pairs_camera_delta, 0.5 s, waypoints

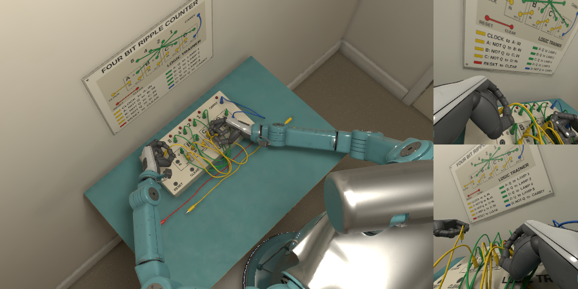R -17 -18 1420, -83 53 17, -53 -85 5, 0, tips 18 44 106, 18 59 107, 6 44 64. L -148 12 1337, 60 -30 74, 68 68 -28, 0, tips 18 -38 106, 19 -53 107, 6 -45 63. Base. Camera 1387, 0 -38 -93

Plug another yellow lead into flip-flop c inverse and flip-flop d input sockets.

R: position x=+0 y=+1 z=+5 rotation rx=-0.1 ry=+0.0 rz=+0.1 thumb thumb_x=+1 thumb_y=+4 thumb_z=-2 index index_x=+1 index_y=-4 index_z=-3 middle middle_x=+0 middle_y=+0 middle_z=+0 | L: position x=+0 y=+0 z=+0 grip=+1 thumb thumb_x=+1 thumb_y=-4 thumb_z=-2 index index_x=+1 index_y=+5 index_z=-2 middle middle_x=+0 middle_y=+0 middle_z=+1 | base forward=+0 left=+0 turn_left=+0.0
